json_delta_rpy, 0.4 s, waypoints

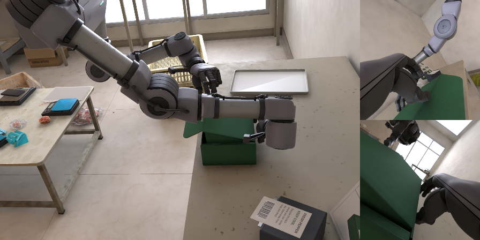R 523 -37 848, -10 49 -86, -1 87 50, 55, tips 15 12 125, 24 81 125, 5 82 125, -11 40 66, -27 38 60. L 367 0 955, 19 -71 -68, -37 59 -72, 47, tips 18 -16 124, 23 -78 125, 5 -78 125, -11 -40 66, -27 -38 59. Base. Camera 428 -961 1512, -14 83 -54, 99 8 -13

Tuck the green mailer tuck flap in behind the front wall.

{"right": {"position": {"x": -2.0, "y": 0.3, "z": -0.4}, "rotation": {"roll": 0.0, "pitch": -0.2, "yaw": 0.5}, "grip": 0.59, "thumb": {"thumb_x": 0.1, "thumb_y": -0.1, "thumb_z": 0.0}, "index": {"index_x": 0.0, "index_y": 3.5, "index_z": 0.0}, "middle": {"middle_x": 0.0, "middle_y": 0.2, "middle_z": 0.0}, "ring": {"ring_x": 0.0, "ring_y": 0.0, "ring_z": 0.3}, "little": {"little_x": 0.0, "little_y": 0.0, "little_z": 0.3}}, "left": {"position": {"x": -25.0, "y": 0.6, "z": 3.6}, "rotation": {"roll": -2.6, "pitch": 0.1, "yaw": -3.1}, "grip": 0.46, "thumb": {"thumb_x": -10.4, "thumb_y": -3.2, "thumb_z": -0.7}, "index": {"index_x": -0.1, "index_y": -0.4, "index_z": 0.5}, "middle": {"middle_x": 0.0, "middle_y": -0.5, "middle_z": -0.4}, "ring": {"ring_x": 0.0, "ring_y": 0.0, "ring_z": -0.7}, "little": {"little_x": 0.0, "little_y": 0.0, "little_z": -0.1}}, "base": {"forward": -0.2, "left": 0.0, "turn_left": 0.0}}
